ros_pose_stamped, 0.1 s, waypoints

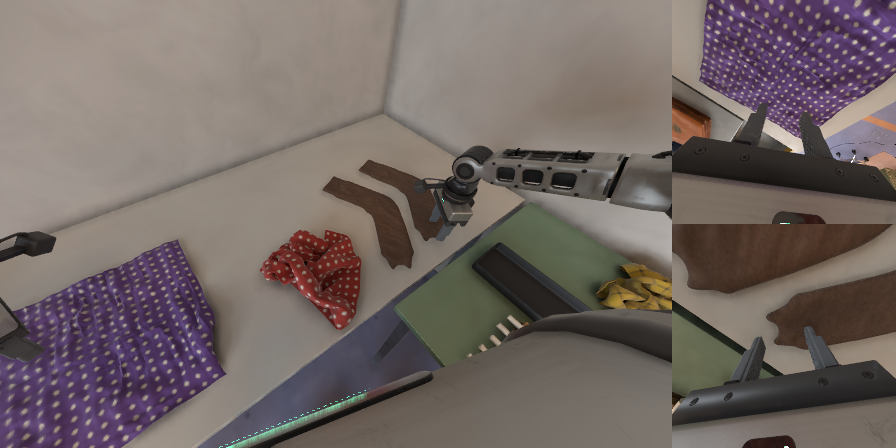R 400 -404 840, 0 0 -100, 96 -29 0, 55. L 318 385 983, -1 30 -95, -77 -61 -19, 45. Base. Head -17 52. Camera 112 -22 1341, 59 -18 -78, -30 -96 0
right_pose: {position: {x: 0.3997, y: -0.4035, z: 0.8399}, orientation: {x: -0.804, y: -0.594, z: -0.001, w: 0.000}}
right_gripper: {position: 0.0547}
left_pose: {position: {x: 0.3179, y: 0.3851, z: 0.9829}, orientation: {x: -0.894, y: 0.423, z: 0.067, w: 0.135}}
left_gripper: {position: 0.0448}
base: {forward: 0.0000, left: 0.0000, turn_left: 0.000}
head: {pan: -0.301, tilt: 0.900}

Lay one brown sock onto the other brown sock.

right_pose: {position: {x: 0.4003, y: -0.4048, z: 0.8279}, orientation: {x: -0.804, y: -0.594, z: -0.005, w: 0.006}}
left_pose: {position: {x: 0.3179, y: 0.3851, z: 0.9829}, orientation: {x: -0.893, y: 0.424, z: 0.067, w: 0.136}}
head: {pan: -0.295, tilt: 0.897}
